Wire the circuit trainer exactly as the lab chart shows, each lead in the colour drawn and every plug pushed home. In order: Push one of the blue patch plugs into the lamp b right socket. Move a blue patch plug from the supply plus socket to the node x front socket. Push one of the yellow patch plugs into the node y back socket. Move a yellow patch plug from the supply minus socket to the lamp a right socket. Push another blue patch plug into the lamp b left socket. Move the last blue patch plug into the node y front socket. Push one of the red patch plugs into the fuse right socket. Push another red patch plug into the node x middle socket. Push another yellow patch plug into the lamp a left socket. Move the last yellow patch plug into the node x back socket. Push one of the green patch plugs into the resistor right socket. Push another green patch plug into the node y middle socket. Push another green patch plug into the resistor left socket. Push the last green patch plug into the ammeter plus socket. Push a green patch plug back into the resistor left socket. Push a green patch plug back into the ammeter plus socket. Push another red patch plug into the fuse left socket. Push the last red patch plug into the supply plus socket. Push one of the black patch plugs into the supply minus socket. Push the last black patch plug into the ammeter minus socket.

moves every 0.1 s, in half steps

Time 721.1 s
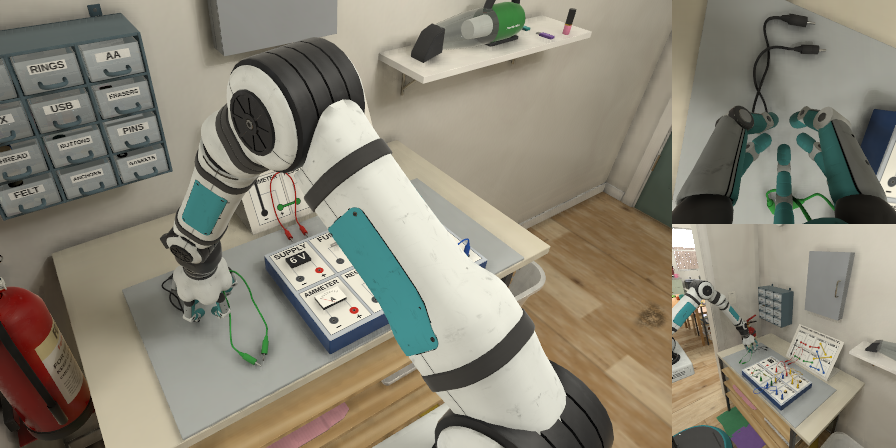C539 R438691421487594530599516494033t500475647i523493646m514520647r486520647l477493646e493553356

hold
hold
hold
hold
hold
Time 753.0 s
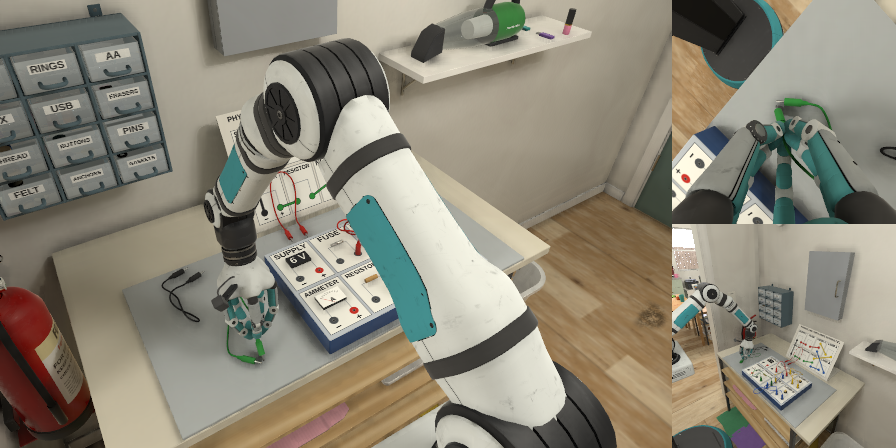C539 R465689403511596473463530588004t500490648i512496648m505507646r493510648l490498647e500556365

R502456499
R502462499
R502476499
R502490499
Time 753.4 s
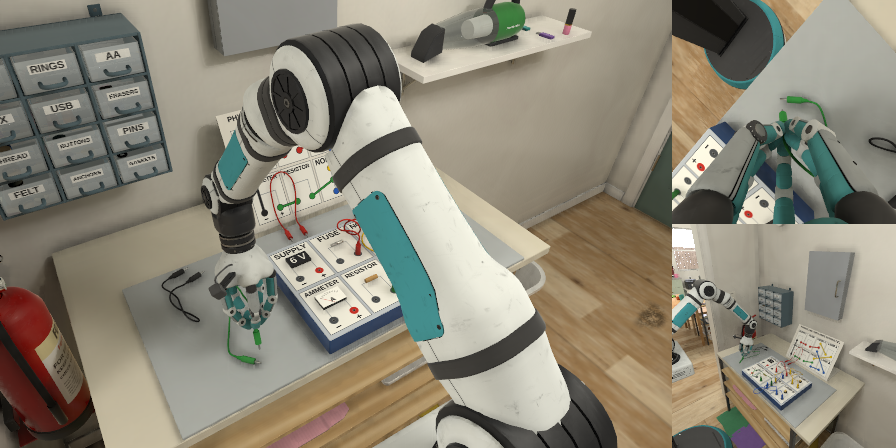C539 R465683403511596473463529588004t500490648i511496648m505507646r493510648l490498647e502552362

hold
hold
hold
hold
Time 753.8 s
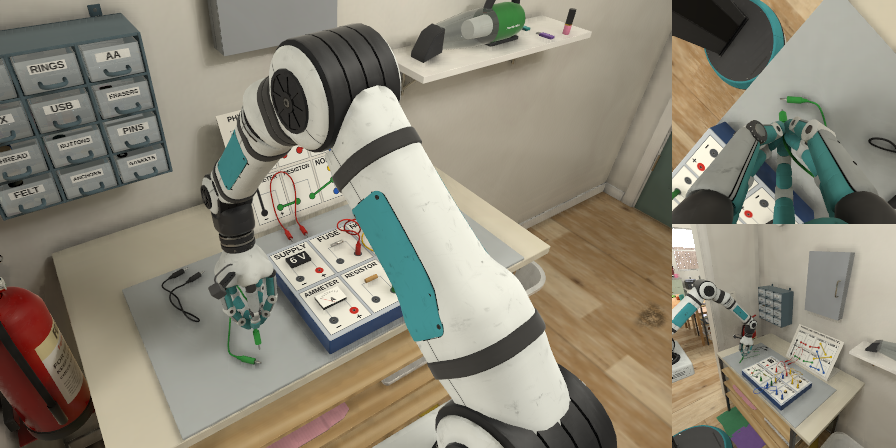C539 R465683403511596473463530588004t500490648i511496648m505507646r493510648l490498647e502552362

R511474509502498501500
R520450521503494503500
R536434532504484507500
R552432538505476509500
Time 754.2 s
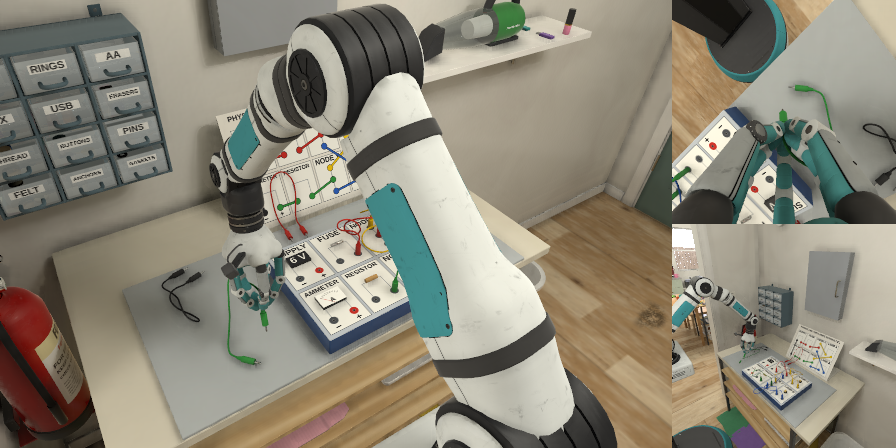C539 R468675407510596475457527586004t500490648i511496648m505507646r493510648l490498647e506547360

R567436540507470511500
R577444539508466512500
R585454539510460512500
R589462538510458512500
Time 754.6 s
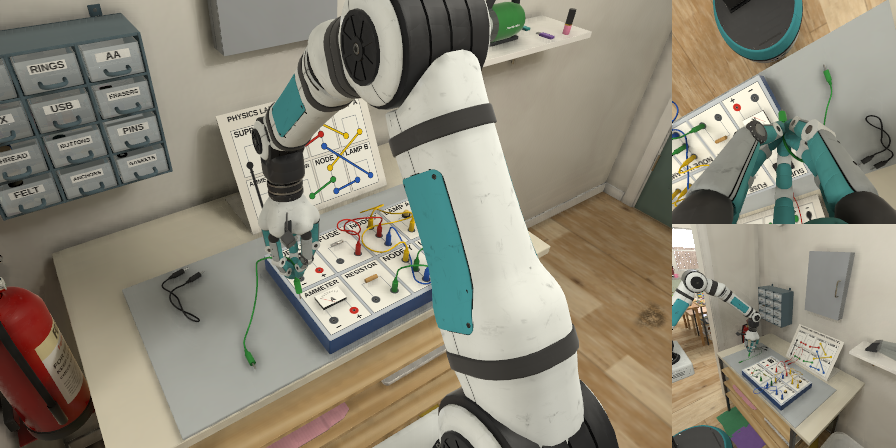C539 R486662417506599484432516571004t500490648i511496648m505507646r493509648l490498647e517538356

R594470532509458510500
R597478529511458509500
R600490522513460509500
R600502516512462507500
